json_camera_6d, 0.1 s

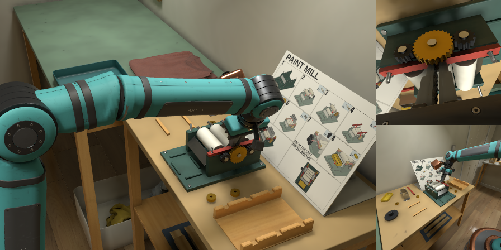R 130 45 1282, -21 50 84, -90 24 -36, 5. Camera 844, 1 -84 -55
{"arm": {"position": [0.130, 0.045, 1.282], "rotation": [0.381, 0.831, -0.407, -0.902, 0.236, -0.363], "gripper": 0.005}}

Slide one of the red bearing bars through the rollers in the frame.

{"arm": {"position": [0.130, 0.045, 1.283], "rotation": [0.381, 0.830, -0.407, -0.902, 0.236, -0.363], "gripper": 0.020}}
